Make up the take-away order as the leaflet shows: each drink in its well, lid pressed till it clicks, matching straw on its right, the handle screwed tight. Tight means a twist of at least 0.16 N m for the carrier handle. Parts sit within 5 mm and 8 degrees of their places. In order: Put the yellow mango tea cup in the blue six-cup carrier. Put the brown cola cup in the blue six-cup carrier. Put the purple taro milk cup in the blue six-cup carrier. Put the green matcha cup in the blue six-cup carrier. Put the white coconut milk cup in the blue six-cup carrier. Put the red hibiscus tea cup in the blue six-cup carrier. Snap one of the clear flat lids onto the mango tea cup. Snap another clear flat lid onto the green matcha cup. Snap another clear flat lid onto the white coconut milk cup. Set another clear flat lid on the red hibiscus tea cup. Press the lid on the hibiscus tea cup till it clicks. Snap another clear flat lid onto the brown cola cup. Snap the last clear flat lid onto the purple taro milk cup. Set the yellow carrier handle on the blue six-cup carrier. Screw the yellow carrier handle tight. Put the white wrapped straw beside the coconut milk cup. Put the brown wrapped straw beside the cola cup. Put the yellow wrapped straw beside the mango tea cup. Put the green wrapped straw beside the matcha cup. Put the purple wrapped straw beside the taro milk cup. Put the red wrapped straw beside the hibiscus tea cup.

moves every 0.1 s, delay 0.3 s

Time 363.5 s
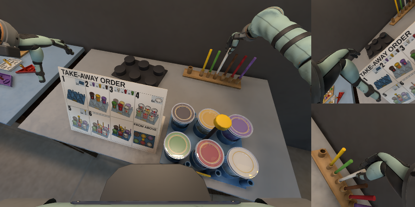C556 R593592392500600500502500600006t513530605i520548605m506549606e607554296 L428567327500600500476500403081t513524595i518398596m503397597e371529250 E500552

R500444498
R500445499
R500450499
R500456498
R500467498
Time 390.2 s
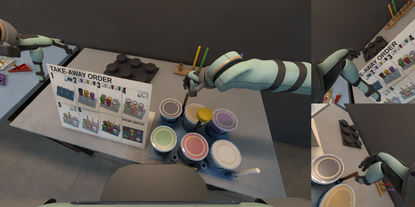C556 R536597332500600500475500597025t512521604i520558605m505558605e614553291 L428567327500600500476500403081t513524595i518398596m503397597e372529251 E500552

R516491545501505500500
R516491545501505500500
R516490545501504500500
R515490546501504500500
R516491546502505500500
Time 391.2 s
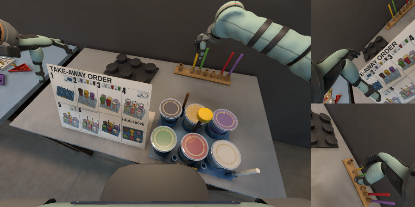C556 R552589380500600499491501600028t512519604i520560605m505559605e600552301 L428567327500600500476500403081t513524595i518398596m503397597e372529250 E500552

R512493534502503500500
R509494525502503499500
R506495516
R503497507
hold
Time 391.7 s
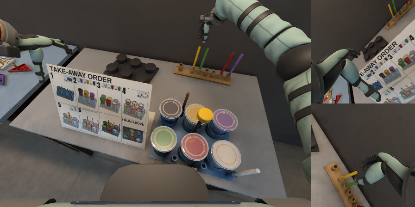C556 R558586401499600499498501600028t512519604i520560605m505559605e584550309 L428567327500600500476500403081t513524595i518398596m503397597e372529250 E500552

hold
hold
hold
hold
hold
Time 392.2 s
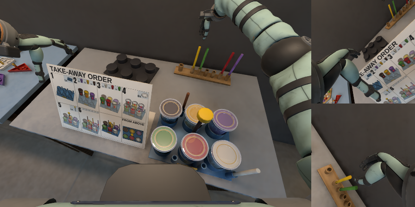C556 R560585406500600500499500600028t512519604i520560605m505559605e577548311 L428567327500600500476500403081t513524595i518398596m503397597e372529250 E500552

hold
R501498497
hold
R501498497
hold
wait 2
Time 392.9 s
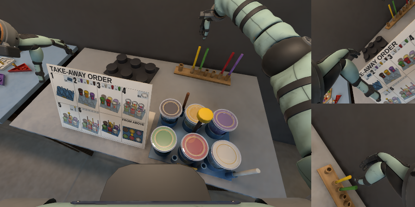C556 R560585406500600500499500600028t512519604i520560605m505559605e578548311 L428567327500600500476500403081t513524595i518398596m503397597e372529250 E500552

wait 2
R501507498
R501517498
R501524498
R501527498
R501526497
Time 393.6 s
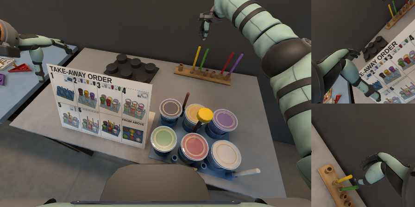C556 R560589406501600500499500600028t512519604i520560605m505559605e578550311 L428567327500600500476500403081t513524595i518398596m503397597e372529250 E500552

R501522497
R501516498
R500510498
R500504498
R501500498
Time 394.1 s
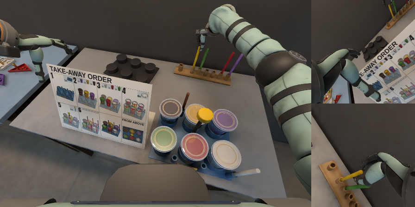C556 R560601405500600500499500600028t512519604i520560605m505559605e578556310 L428567327500600500476500403081t513524595i518398596m503397597e372529250 E500552

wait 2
Rt500503500i500497500m500498500
Rt500505500i500495500m500495500
Ri500495500
Rt500504500i500495500m500495500
Rt500503500i500495500m500495500
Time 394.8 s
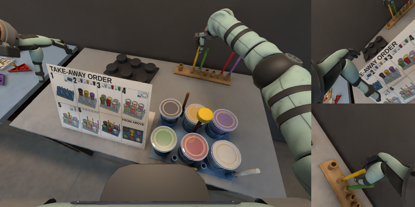C556 R560604405500600500499500600024t512521604i520558605m505558605e578558310 L428567327500600500476500403081t513524595i518398596m503397597e372529250 E500552

Rt500503500i500495500m500495500
Rt500503500i500494500m500495500
Rt500504500i500494500m500495500
Rt500504500i500494500m500495500
Rt500504500i500494500m500495500
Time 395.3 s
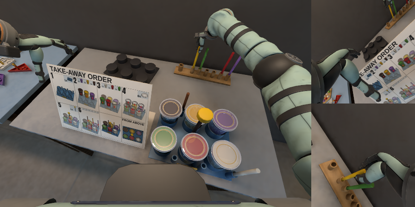C556 R560603405500600500499500600012t513526604i520550606m505550605e578558310 L428567327500600500476500403081t513524595i518398596m503397597e372529250 E500552

Rt500501499i500498499m500500499
Rt500501499i500499499
Ri500500498
Ri500502499
Ri500501499
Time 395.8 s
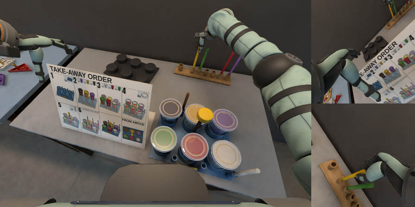C556 R560603405500600500499500600006t513527605i520545606m505547605e578558310 L428567327500600500476500403081t513524595i518398596m503397597e372529250 E500552

R500496498
R501485498t500501500m500499500
R501471497500500501500
R501460494
R501455490500498500500
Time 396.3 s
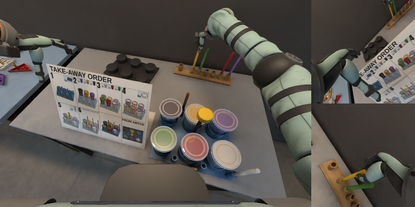C556 R560601405500600500499500600007t512527604i520546605m505548605e578557310 L428567327500600500476500403081t513524595i518398596m503397597e372529250 E500552

R501464474500494500500e534486490
R501477456500492501500
R503487446499491501500
R503491444499490500500
R501494445498490500500
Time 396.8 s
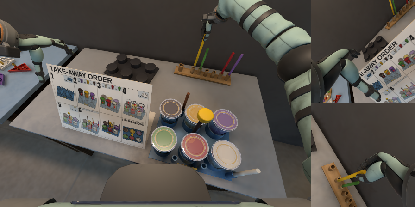C556 R560583395500600501492499600007t512527604i520546605m505548605e594550305 L429567327501600500476500403081t513524595i518398596m503397597e372529250 E500552

R500495446498491501500
R500494446498491501500
R501493445498490501500
R501494445498490501500
R501494445498490500500
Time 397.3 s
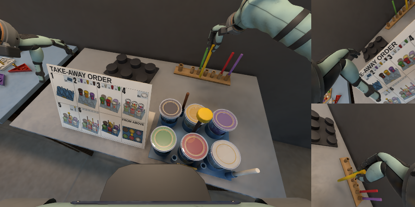C556 R560579366500600501475499597007t512527604i520546605m505548605e616548289 L428567327500600500476500403081t513524595i518398596m503397597e372529250 E500552

R501494445498490500500
R501494447498491501500
R500495451499492501500
R500495457499492500500
R500496468498494500500
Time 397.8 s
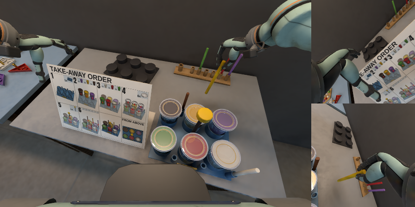C556 R561577339500600501460499592007t512527604i520546605m505548605e627543274 L428567327500600500476500403081t513524595i518398596m503397597e371529250 E500552

R500497478498496501500
R500498488
R500499496
hold
hold
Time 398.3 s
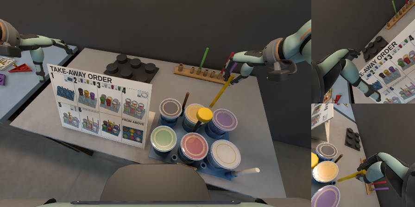C556 R561575322500600500450500587007t512527604i520546605m505548605e632534257 L428567327500600500476500403081t513524595i518398596m503397597e372529251 E500552

hold
hold
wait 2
R500499500
hold
hold
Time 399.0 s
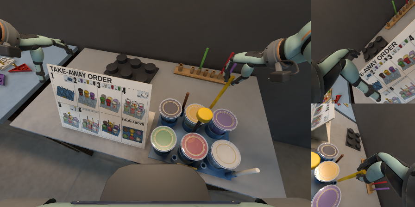C556 R561575322499600500450500587007t512527604i520546605m505548605e632534258 L428567327500600500476500403081t513524595i518398596m503397597e371529251 E500552

hold
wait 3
R501507500
R501516500
R501522500
R501524500
